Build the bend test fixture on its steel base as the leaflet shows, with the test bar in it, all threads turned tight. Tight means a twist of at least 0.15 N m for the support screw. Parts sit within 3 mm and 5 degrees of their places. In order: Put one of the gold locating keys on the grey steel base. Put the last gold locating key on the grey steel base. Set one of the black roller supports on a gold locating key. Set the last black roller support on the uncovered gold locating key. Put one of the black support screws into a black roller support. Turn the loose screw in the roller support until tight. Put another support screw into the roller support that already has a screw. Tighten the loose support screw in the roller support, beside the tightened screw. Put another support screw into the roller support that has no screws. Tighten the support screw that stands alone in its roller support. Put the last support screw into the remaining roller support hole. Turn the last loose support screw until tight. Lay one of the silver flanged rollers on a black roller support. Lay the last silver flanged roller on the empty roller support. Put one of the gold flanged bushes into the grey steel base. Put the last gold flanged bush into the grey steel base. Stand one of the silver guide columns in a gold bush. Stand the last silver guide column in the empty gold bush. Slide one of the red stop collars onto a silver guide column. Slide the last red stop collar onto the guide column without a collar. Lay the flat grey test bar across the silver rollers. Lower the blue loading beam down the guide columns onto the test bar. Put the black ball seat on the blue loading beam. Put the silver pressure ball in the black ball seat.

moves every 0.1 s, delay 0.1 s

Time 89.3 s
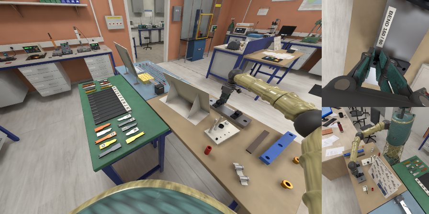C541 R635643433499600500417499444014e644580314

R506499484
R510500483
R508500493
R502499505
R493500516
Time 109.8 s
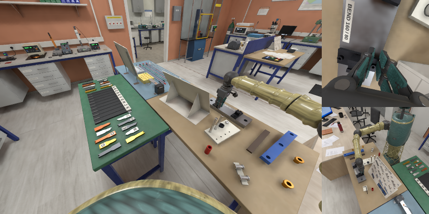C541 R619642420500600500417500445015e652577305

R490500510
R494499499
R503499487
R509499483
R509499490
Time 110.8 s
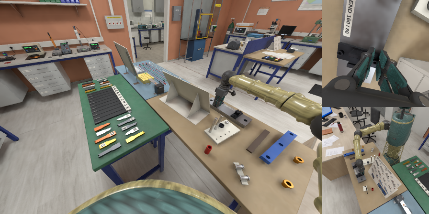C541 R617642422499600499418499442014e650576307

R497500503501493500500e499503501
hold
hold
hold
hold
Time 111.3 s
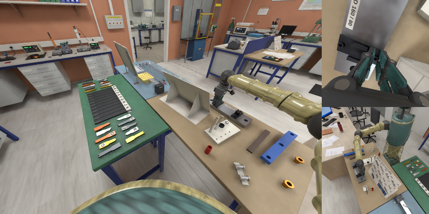C541 R616641423500600500424500436014e649577308

hold
hold
R501499500
hold
hold
R500499500500500500486
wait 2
R500500500
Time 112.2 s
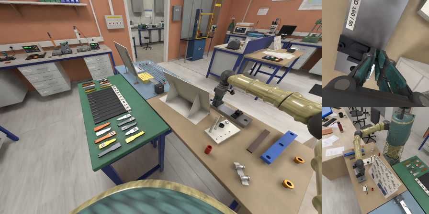C541 R616641423500600500424500436007e649577308

hold
hold
R500500500500505500500
R500500500500511500500
R500500500500513500500
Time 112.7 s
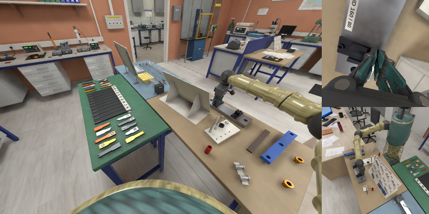C541 R616641423500600500420500440006e649577308

R500500500500514499500
R500500500500515499500
R500500500500514500500
R500500500500511500500
R500500500500508500500
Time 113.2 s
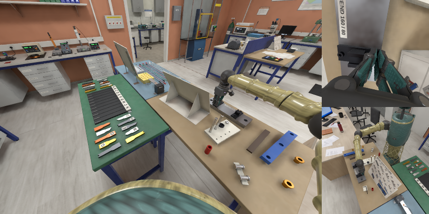C541 R616641423500600500408500461007e649576308

R500500500500506500500
R500500500500504500500
R500500500500503500500
R500500500500503500500
hold
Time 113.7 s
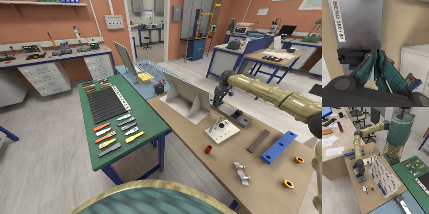C541 R616641423500600500404500471005e649576308

hold
R500500500500500499510
R500500500500500499506
R500500500500500500500
hold
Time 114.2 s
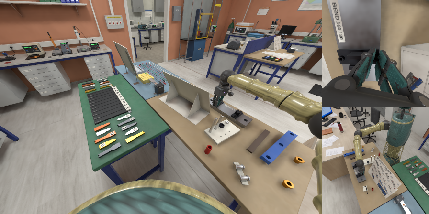C541 R616641423500600500404500472011e649575308

R500500500500499500500
R500500500500492500500e500504501
R501500500500484500500
R500500501500477500500
R500500501500472500500
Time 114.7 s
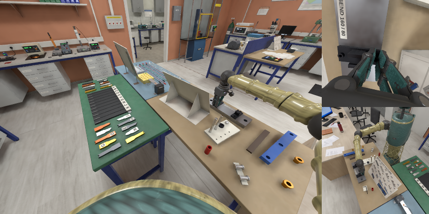C541 R617642423500600500410500456012e649577308

R499500500500475500500
R499499500500482500500
R500499500500490500500
hold
hold
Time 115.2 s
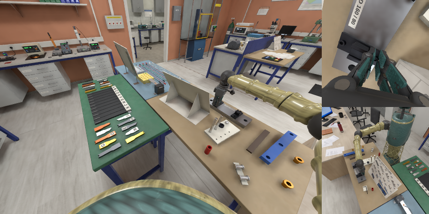C541 R617642423500600500430500429012e649577308

R500500501500500500488
hold
hold
R500500500
hold
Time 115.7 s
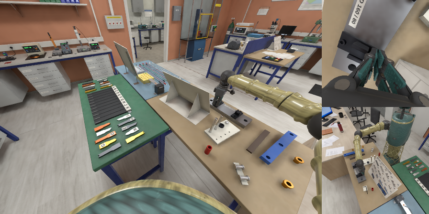C541 R616642423500600500431500428004e649577308

hold
R500500500500507500500
R500500500500513500500
R500500500500515500500
R500500500500498500500
hold
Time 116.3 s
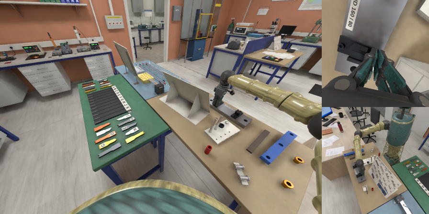C541 R616642423500600500422500438005e649576308

hold
hold
hold
R500500500500500500510
R500500500500500500507
hold
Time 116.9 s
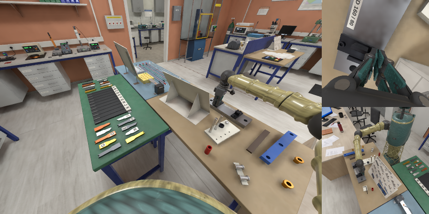C541 R616642423499600500426500433015e649576308

hold
hold
hold
R500487500
R500474500
R499469500
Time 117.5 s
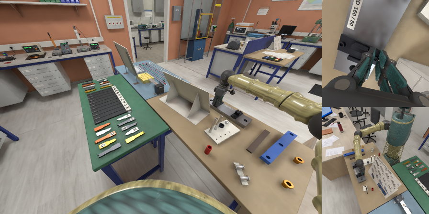C541 R616640423500600500426500433013e649575307

R498474500
R499485500
R500496500
hold
hold
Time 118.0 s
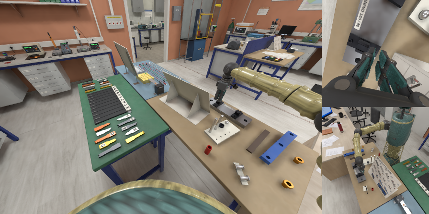C541 R616629423499600500426500433013e649570307

hold
hold
R499500500
R498500500
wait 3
B496500500
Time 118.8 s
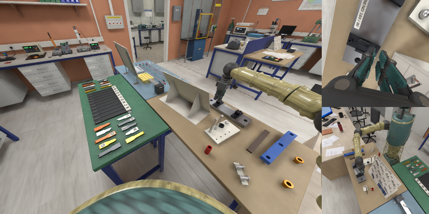C541 R616629423500600500426500433013e649570308

B485500500
R499498499 B475500500
B475500500
B485500500
hold
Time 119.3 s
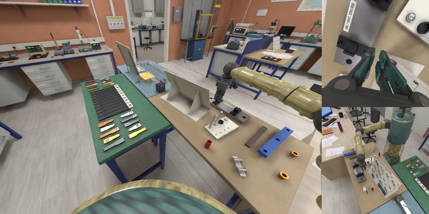C541 R616628424500600500426500433013e650570310

hold
hold
hold
hold
hold
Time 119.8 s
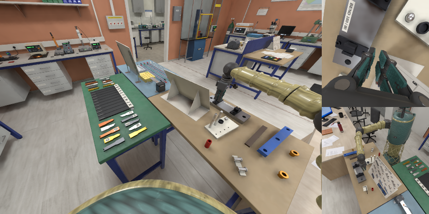C541 R616629423500600500426500433013e649570308

hold
hold
hold
R504499486500503500540
R509498471500506500540
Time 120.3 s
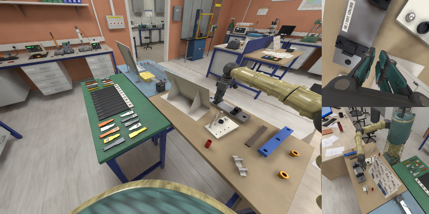C541 R616629422500600500426500433013e649570307

R514496457500509500540
R516495448500511500528
R517497444500512500500
R516499443499512501500e531503452
R514501442498512501500
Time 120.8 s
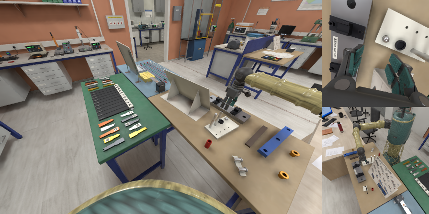C541 R625628394500600501413501450065e668569281

R511502443499512501500
R506502442499512500500
R501503441499512500500
R494505441499512501500e516506454
R489506442498512501500e514508456
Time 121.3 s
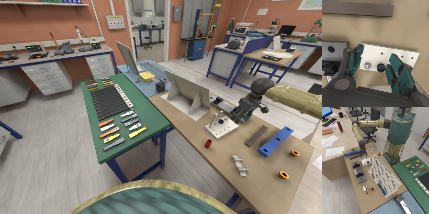C541 R627629366500600501405501469065e678569259

R484508444498512500500e511507461
R479509446499512500500e508505465
R475510447499512500500e507506467
R473511448499512501500
R473512449499512501500
